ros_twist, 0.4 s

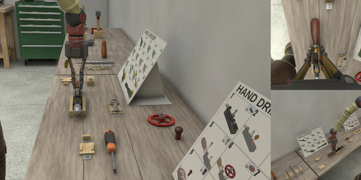R 526 208 853, 0 -1 -100, 94 -35 0, 11. Base. Camera 132 -909 1255, 49 80 -34, 86 -51 4

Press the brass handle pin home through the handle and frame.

twist: {linear: {x: -0.002, y: -0.001, z: -0.003}, angular: {x: 0.01, y: 0.00, z: 0.00}}
gripper: {position: 0.025}
cmd_vel: {linear: {x: 0.000, y: 0.000}, angular: {z: 0.000}}
